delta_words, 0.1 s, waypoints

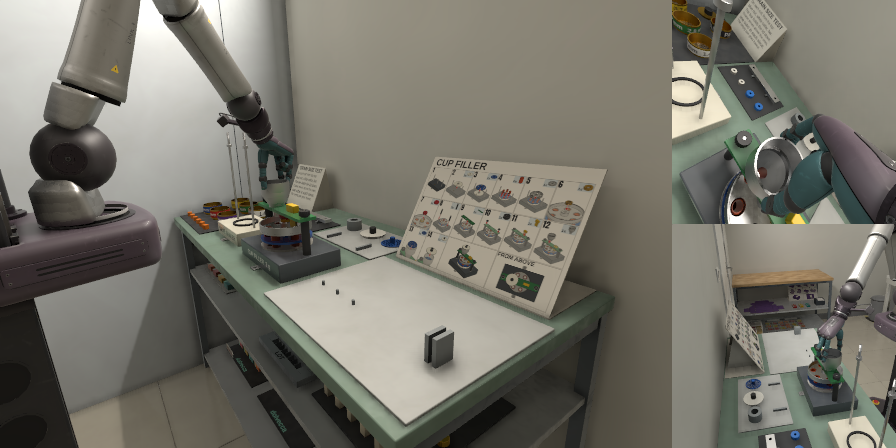R -180 163 1021, -3 100 2, 49 0 87, 79, tips 13 -1 125, 23 95 127, 6 92 125, -10 43 56, -22 42 51. Base. Camera 382, -1 28 96, 100 5 0

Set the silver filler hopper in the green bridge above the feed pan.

R up 16 tipaway 0 close 1t500501500i500503499m500500500r500500500l501499501 B500500500
